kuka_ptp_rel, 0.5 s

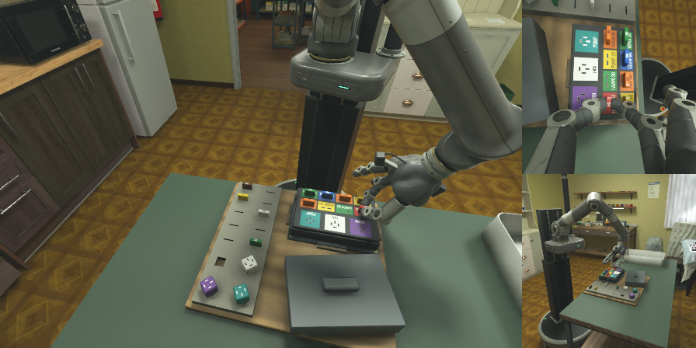R joints -14 55 46 107 -84 85 -130, 413 274 91, 5 -45 -89, -95 -30 10, 2, tips 0 -15 175, 30 98 175, 0 11 178, -30 103 173. Torso joints 836. Base. Camera 898 282 580, -61 -41 -68, -54 84 -1

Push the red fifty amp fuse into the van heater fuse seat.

PTP_REL {A1 -0.75, A2 1.71, A3 -1.08, A4 -0.65, A5 -0.72, A6 -1.01, A7 1.03}
GRIP(0.0)
